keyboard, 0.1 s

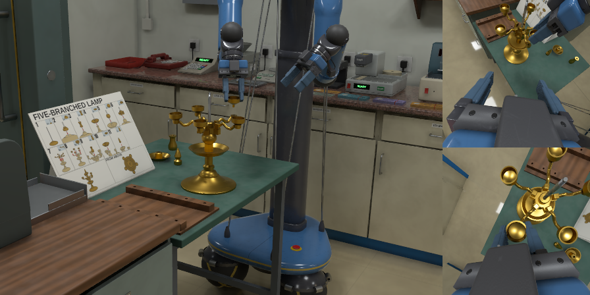R 49 392 1909, 4 90 -43, -99 0 -10, 40. L 241 348 1926, -67 71 -24, -33 1 94, 94. Base. Camera 673, 1 28 96, 100 -2 0

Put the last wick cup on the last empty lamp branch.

R> f3 s2 k1 e1 x10
